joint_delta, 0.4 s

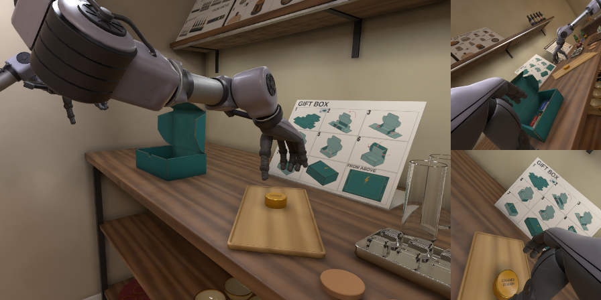R joints -9 50 97 37 -47 19, 466 -542 98, 5 -1 -100, 99 -15 5, 79, tips 15 0 125, 25 93 125, 5 94 125, -15 94 122, -37 91 108. L joints -10 14 138 56 -76 -34, 395 140 208, 25 -36 -90, -51 74 -44, 96, tips 15 12 123, 26 -106 124, 5 -107 126, -16 -106 122, -40 -103 103. Torso joints 658. Base. Camera -159 -817 266, 81 55 -18, 56 -83 1

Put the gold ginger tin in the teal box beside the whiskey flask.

R538420413480530416491t500504500i499495500m500495500r500496500l501497501 L501496500498498499500t500500500i500500500m500500500r500499500l500500500 B500500500
